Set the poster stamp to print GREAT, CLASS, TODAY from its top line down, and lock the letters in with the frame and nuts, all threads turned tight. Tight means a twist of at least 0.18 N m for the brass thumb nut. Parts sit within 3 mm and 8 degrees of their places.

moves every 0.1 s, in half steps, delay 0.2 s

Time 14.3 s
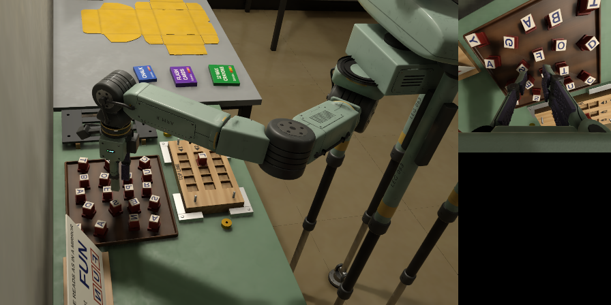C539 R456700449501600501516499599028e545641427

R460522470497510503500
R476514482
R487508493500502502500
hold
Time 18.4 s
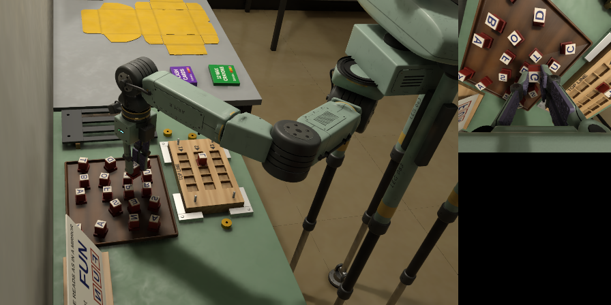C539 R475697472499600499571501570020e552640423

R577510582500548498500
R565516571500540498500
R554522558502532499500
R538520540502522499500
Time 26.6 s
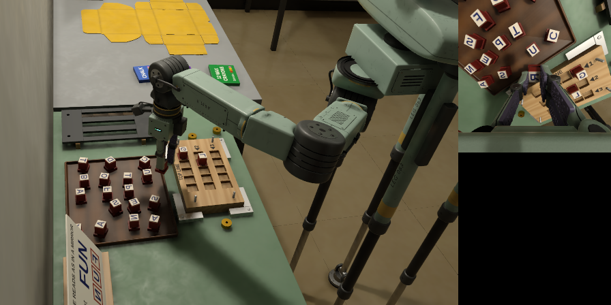C539 R490697478499600500554501584020e559636419

R537508544500572498500e490524500
R532516537500562498500
R526522529500552500500
R518520521500536500500
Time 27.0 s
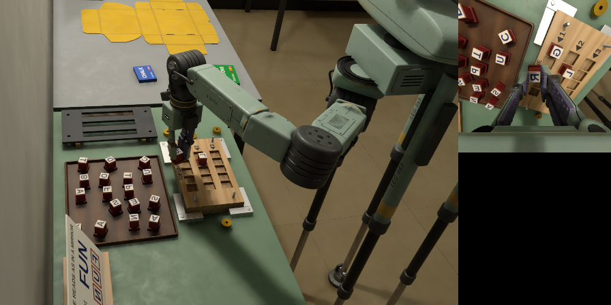C539 R498699487500600500590500545020e558640419

R511514513500522500500
hold
R502502500
R500500500
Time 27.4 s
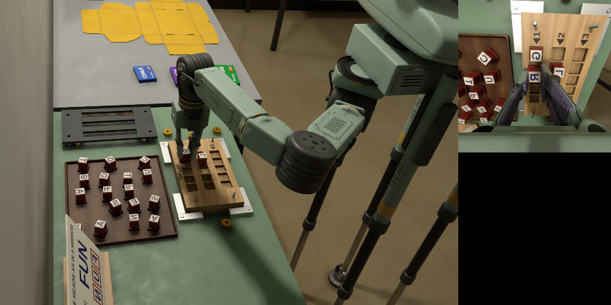C539 R501702490500600500596500527020e557642419

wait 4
R500502500
R500508500
R500512500
R500512502
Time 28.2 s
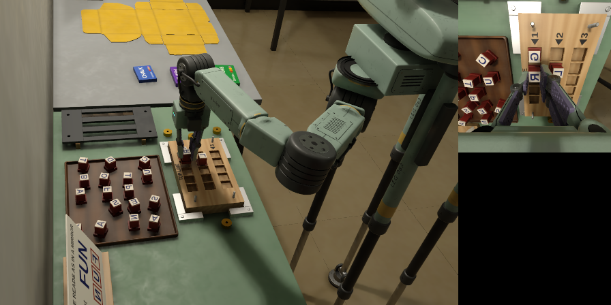C539 R501702490500600500596500527020e557643419

R500510502
R500510500
R500510498
R500512500
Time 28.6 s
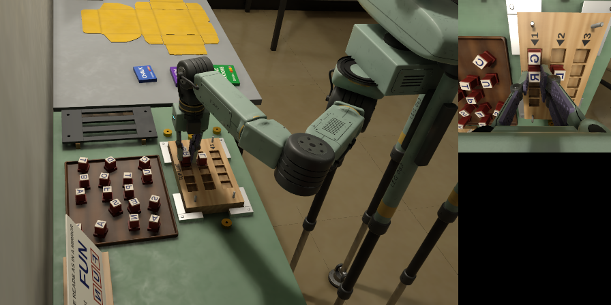C539 R501705490500600500596500527020e556644419

R500506500
R500502500500502500500
hold
hold
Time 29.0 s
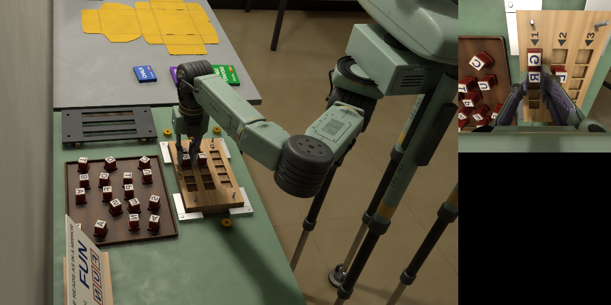C539 R501707490500600500596500527020e556644419

R500500500500500500510
R500500500500500500508
hold
hold
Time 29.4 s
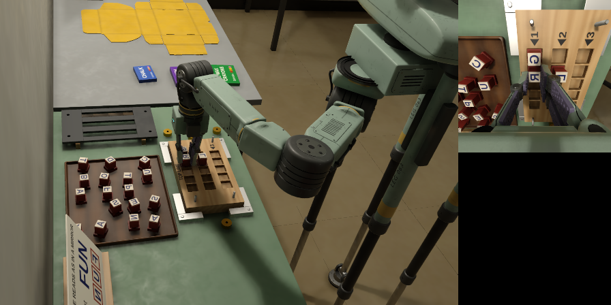C539 R501707490500600500596500526023e556645419

hold
hold
R500488500
R500474500
R495464495
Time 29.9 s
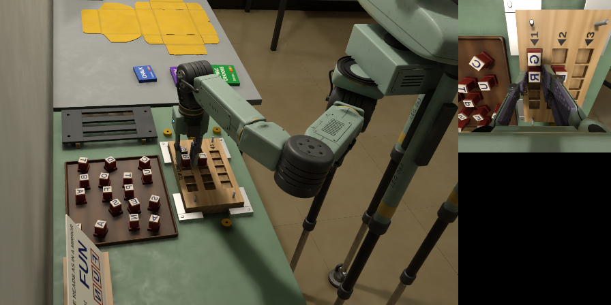C539 R501707490500600500596500526028e557644419

R489464487
R473474469
R454490450500502498500
R438498432
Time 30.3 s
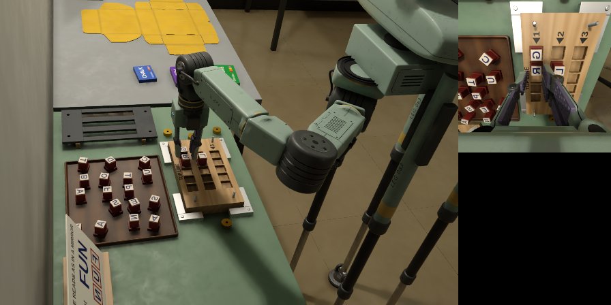C539 R498699487500600500597500526028e558641419

R425500418500504500500
R420500413
R418500412500504502500
R419500410
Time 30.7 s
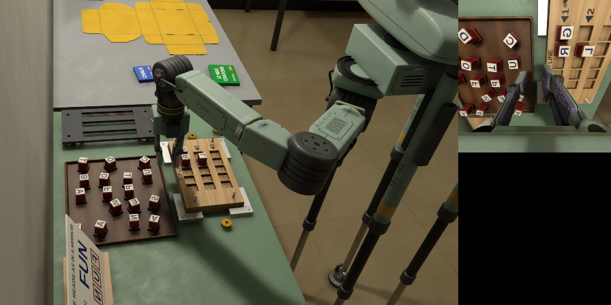C539 R483698470501600501597499524028e557643419

R419502410498504501500
R419502410498504501500
R417502410
R418504412498504501500
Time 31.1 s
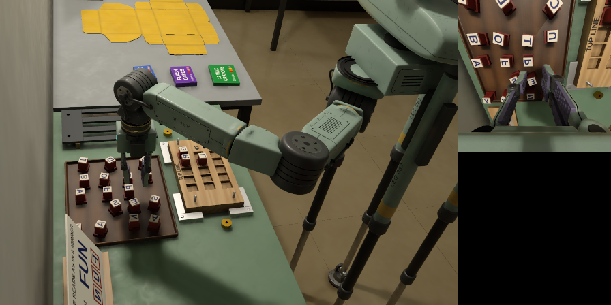C539 R466698451501600501598499521028e551644422

R423510418
R434520431
R448526444499502504500
R462524460
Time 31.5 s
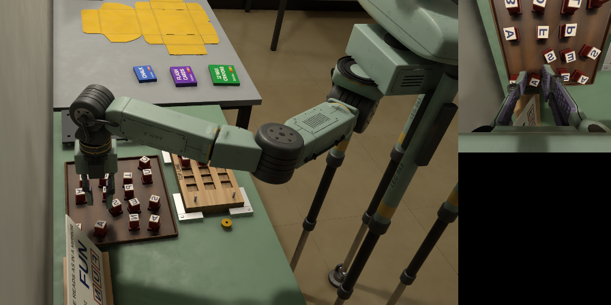C539 R451700435501600501598499520028e539647431

R477514476498502501500
R488506491
hold
hold
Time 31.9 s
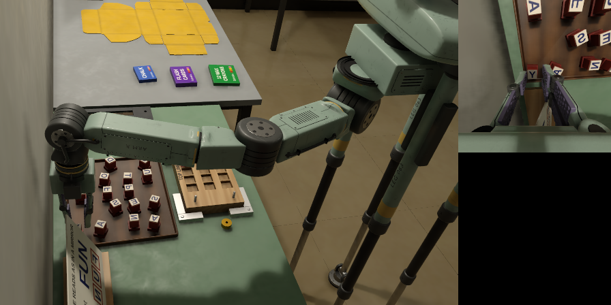C539 R445704427501600501598499518028e534649436

hold
hold
hold
hold
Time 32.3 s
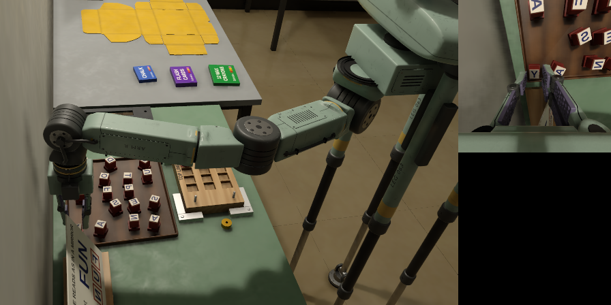C539 R444704427500600500598500518028e534649436

R500508498
R499518498
R499526498
R500526500
R500520500
R500514500
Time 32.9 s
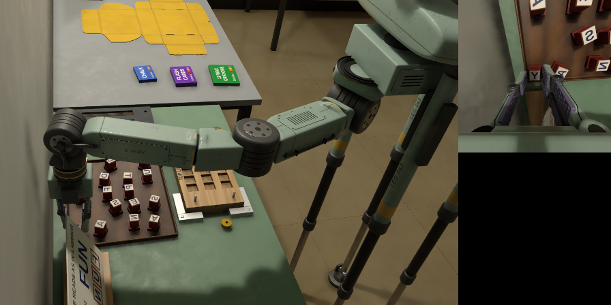C539 R444709427500600500598500518028e534651436

hold
R500502500
hold
R500500500500500500484
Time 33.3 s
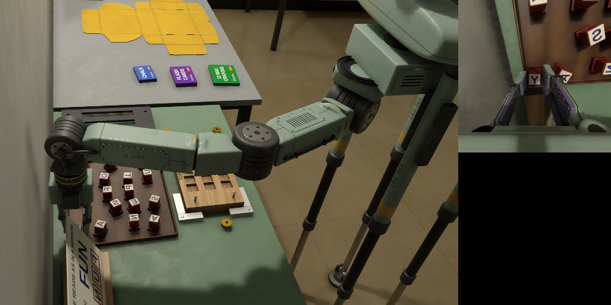C539 R444711427500600500598500518028e534652436

hold
hold
hold
hold
hold
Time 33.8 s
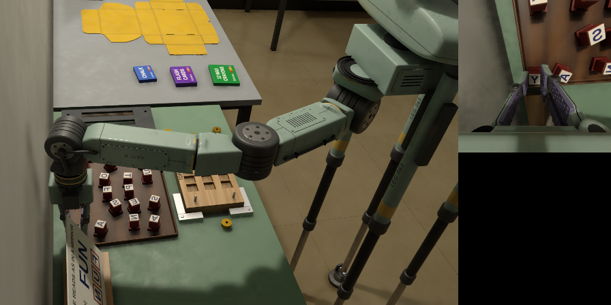C539 R444711427500600500598500518021e534652436

hold
hold
hold
hold
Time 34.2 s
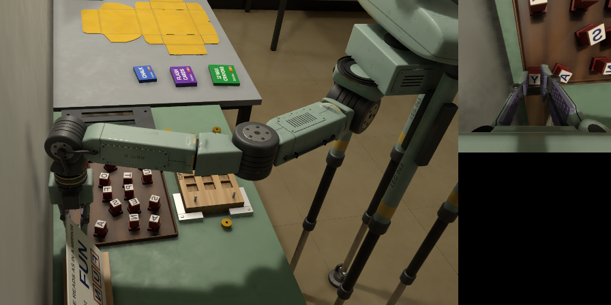C539 R444711427500600500598500518020e534652436

R500486500
R502470500500498500500
R513450507500492500500
R527436515500486500500
R553440529500472500500
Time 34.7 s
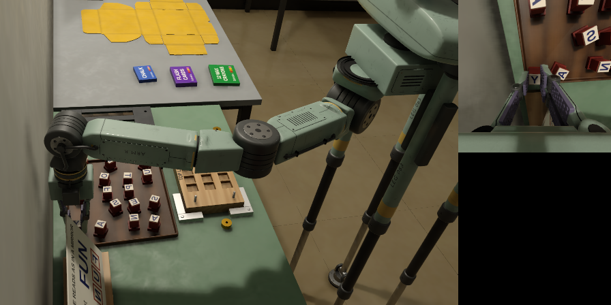C539 R445705427500600500598500521020e535649435

R576454543500456500500
R596474554502446499500
R611490562502438499500e588492441
R618498564502434499500
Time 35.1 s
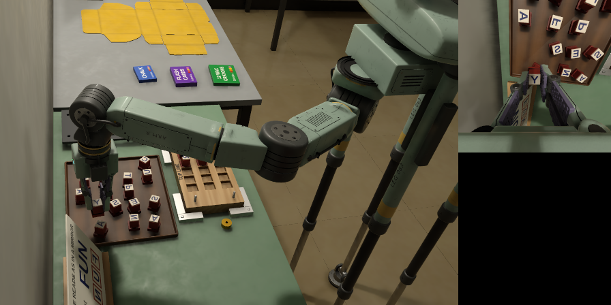C539 R464694438499600499584501553020e550642423

R616500563502434499500
R616502565503434497500
R617502567503434497500
R616500565502436499500
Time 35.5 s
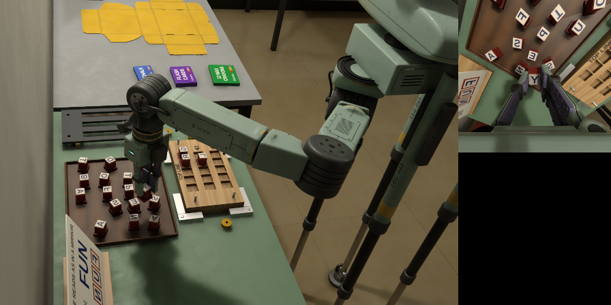C539 R489694452499600499550501587020e569640414

R618502565502434499500
R616510563502434499500
R607520561502438499500
R594530554502446499500
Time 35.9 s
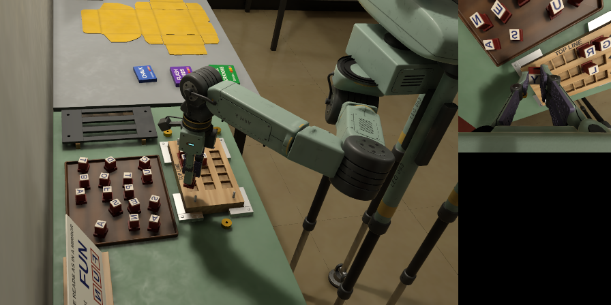C539 R513696465499600499504501600020e584634411

R576532543502456499500
R553526529502470499500
R529516517502482499500
R514510510
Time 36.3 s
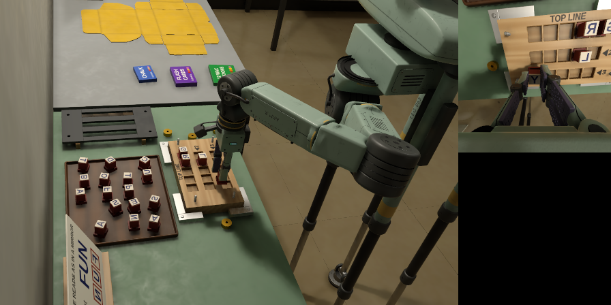C539 R527701473499600499477501597020e591632411

hold
R500500500
hold
hold
hold
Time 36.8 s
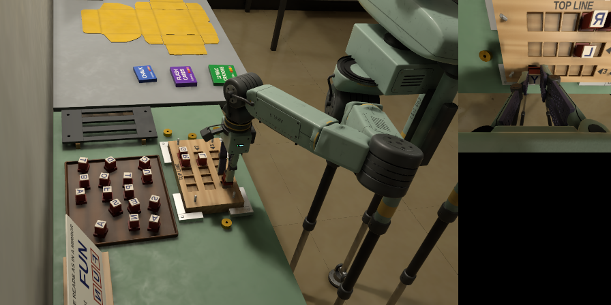C539 R529702474500600500474500596020e592632410

hold
R500502500
R500506500
R502510500
R502512500
R500512500
R498510500
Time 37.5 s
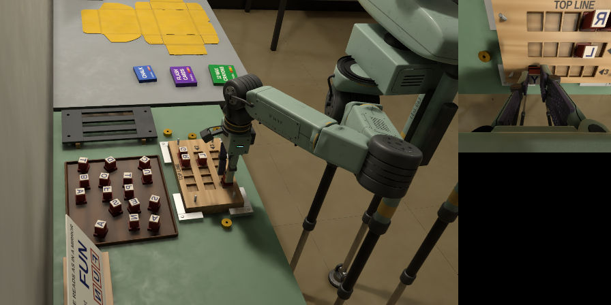C539 R529704474500600500474500596020e592633410

R500510500
R500508500
R500506500
hold
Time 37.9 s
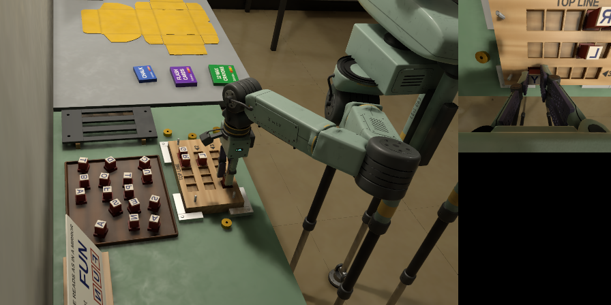C539 R529706474500600500474500596020e591633410

hold
hold
R500500500500500500510
R500500500500500500508
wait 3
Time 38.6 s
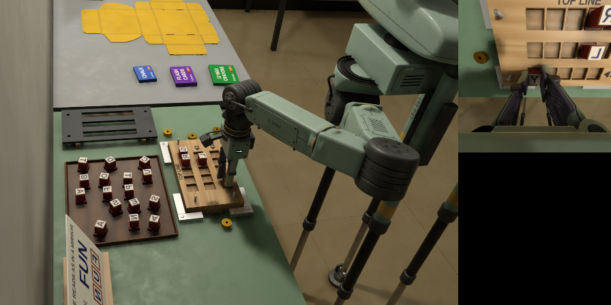C539 R529707474500600500474500596021e591634410

hold
hold
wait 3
R500488500
R498474500
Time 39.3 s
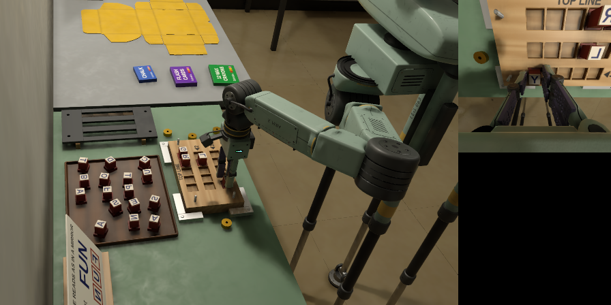C539 R529707474500600500474500596028e591634410

R492464498500498500500
R483464494
R461476482500494500500
R437490472500490500500
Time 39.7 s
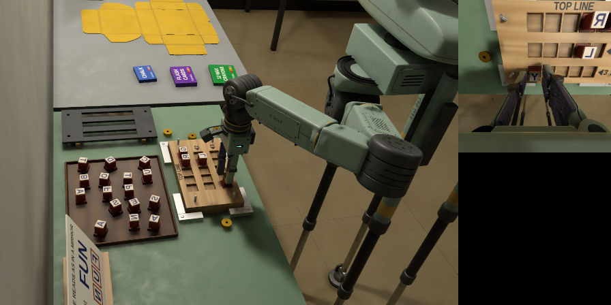C539 R528701474500600500473500596028e592631411

R412498462500488500500
R394500454500484500500e438510510
R383500447500482500500e431514512
R385500448498484500500e430512516
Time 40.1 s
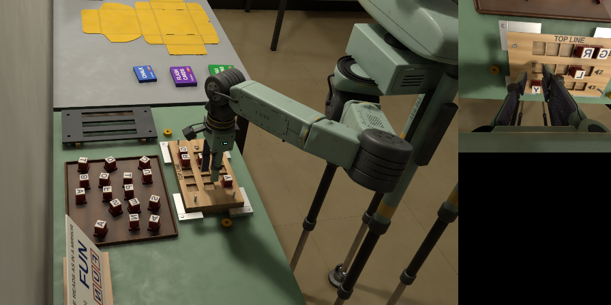C539 R512698467500600500466500594028e582631412

R385504450498484501500
R390510453500484502500
R407520459500486502500
R424526465497488503500
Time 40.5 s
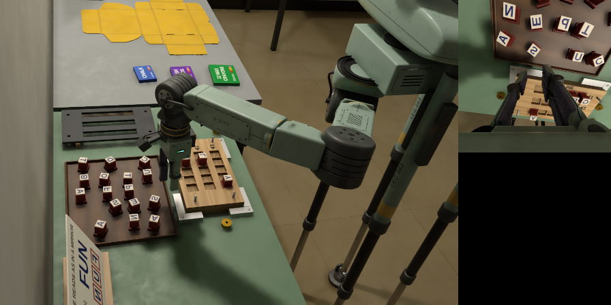C539 R485699455501600501453500588028e566634416

R448524477497492503500
R468516486
R485506494500498502500
R496502499
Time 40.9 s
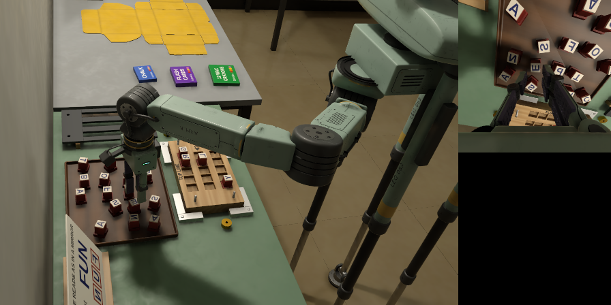C539 R473704449501600500447500585028e558638420

hold
hold
hold
hold
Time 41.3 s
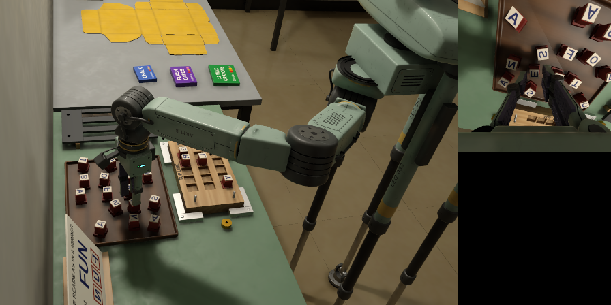C539 R472704449500600500447500585028e557638420

hold
R500508500
R500516500500498500500
R500524500
R500526500
R500522500
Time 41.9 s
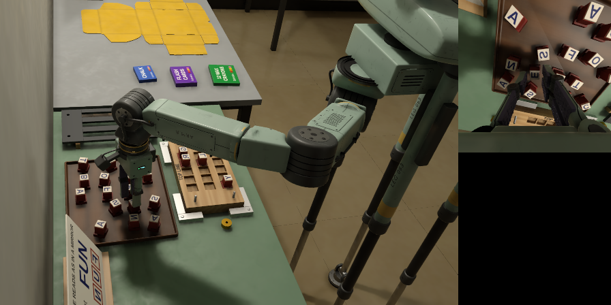C539 R472707449500600500446500584028e557639419

R500514500
hold
hold
R500500500500500500484
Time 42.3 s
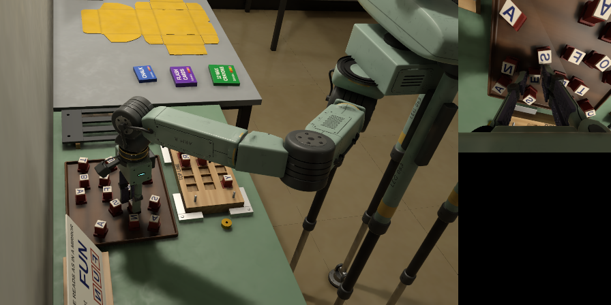C539 R472711449500600500446500584028e557641419

hold
hold
hold
hold
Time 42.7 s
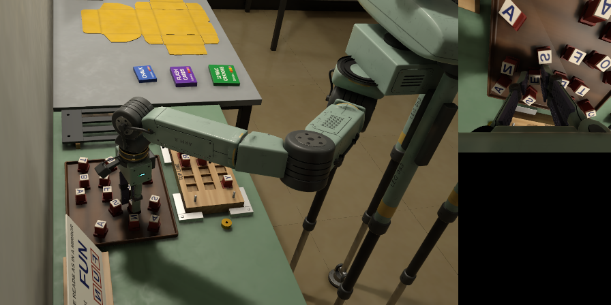C539 R472711449500600500446500584021e557641419

hold
hold
hold
R500486500
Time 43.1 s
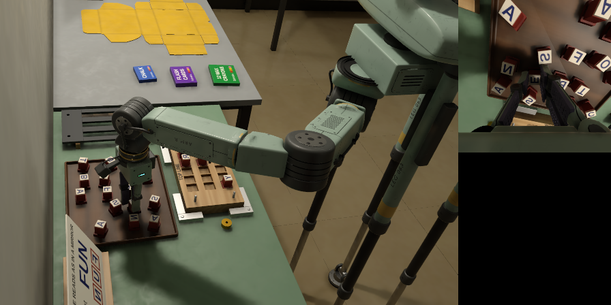C539 R472711449500600500446500584020e557641419

R502472500
R507454506500492500490
R515442516500484500500
R527450531500468500500
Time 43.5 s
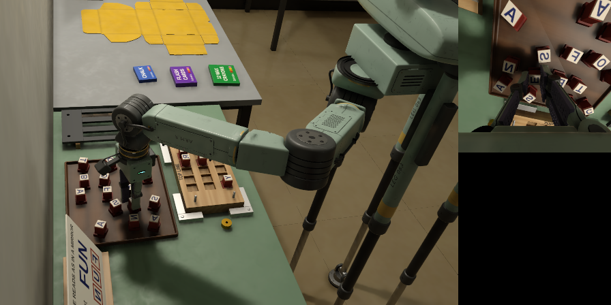C539 R473705449500600500444500583020e558638419

R539468544500452500500
R551486553500440498500
R557496561502434499500
R559500564502430500500e518494494
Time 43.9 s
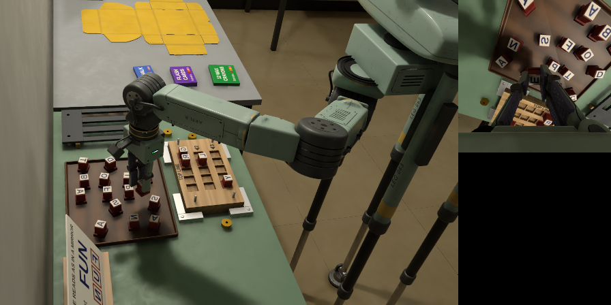C539 R481697458500600499420500560020e562630419

R560500566500428500500e514506491
R559504564500430498500
R557508561502432499500
R549516553502442499500
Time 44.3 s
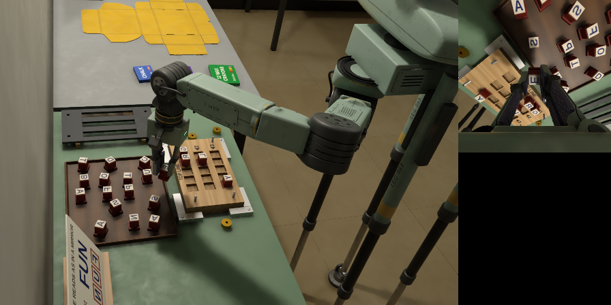C539 R492697471499600499402499519020e566628419

R539522542502454499500
R526520529500468500500
R514512518500480500500
R506506508
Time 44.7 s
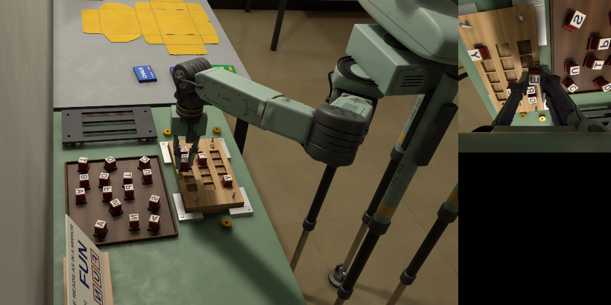C539 R502701482500600500403500477020e566624420

hold
hold
R500498498500498500500
hold
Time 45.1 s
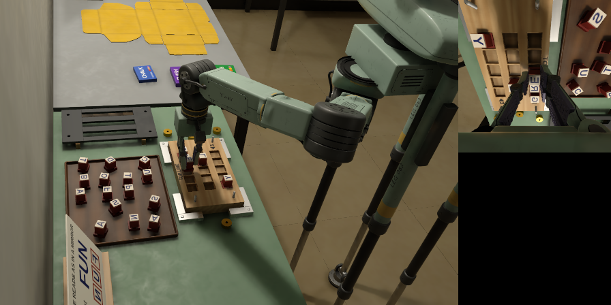C539 R503702483500600500403500474020e566624420

R500500500500500500500
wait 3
R500502500
R500508502
R500510502
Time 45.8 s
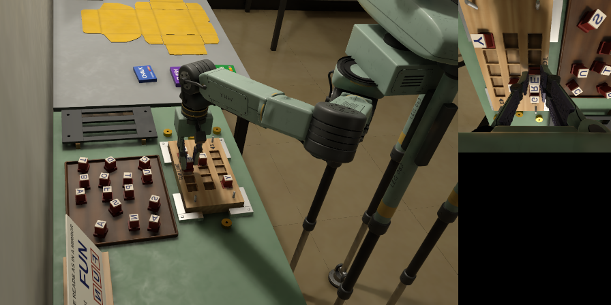C539 R503702483500600500404500473020e566624420

R500512500
R500512500
R500510500
R500510500
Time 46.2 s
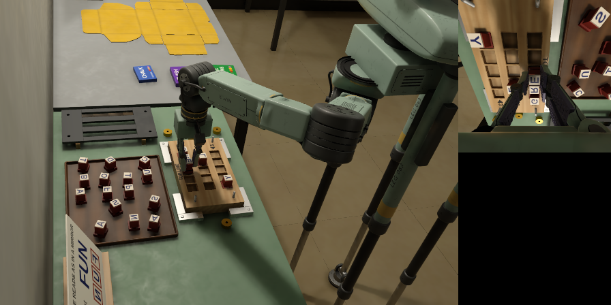C539 R503705483500600500404500473020e565625420

R500510500
R500506500
hold
hold
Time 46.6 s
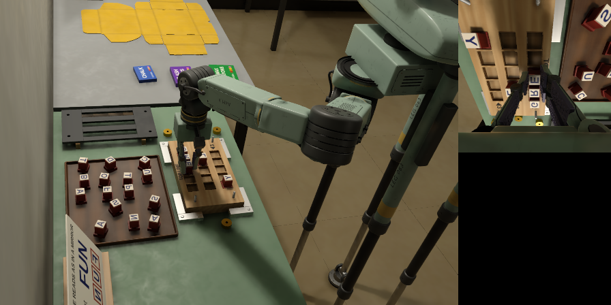C539 R503707483500600500404500473020e565625420

R500500500500500500510
R500500500500500500508
hold
hold
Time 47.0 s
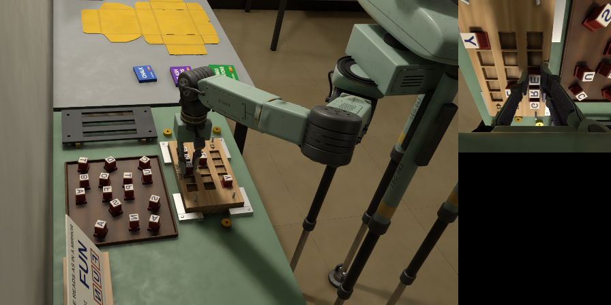C539 R503707483500600500404500473025e565625420

hold
hold
R500488500
R498474500
R496464499e506494499
